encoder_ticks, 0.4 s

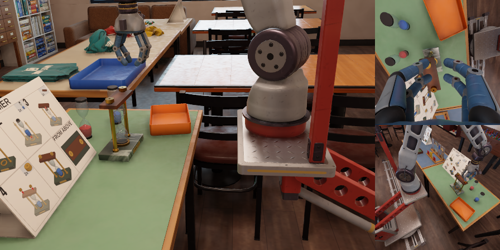R joints 26 19 111 -1 51 167, 694 -217 1068, -1 -1 -100, -98 21 1, 27, tips 18 -23 146, 18 20 146, -18 20 146, -18 -20 146. Torso joints 459. Base. Camera 369 939 1337, 12 -91 -39, -99 -12 -3
2345,2260,3312,2039,2624,3945,27,18,-23,146,18,20,146,-18,20,146,-18,-20,146,459,0,0,2048

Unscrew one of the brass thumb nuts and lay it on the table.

2297,2322,3257,2046,2616,3951,28,18,-22,146,18,22,147,-18,22,147,-18,-22,147,460,0,0,2048
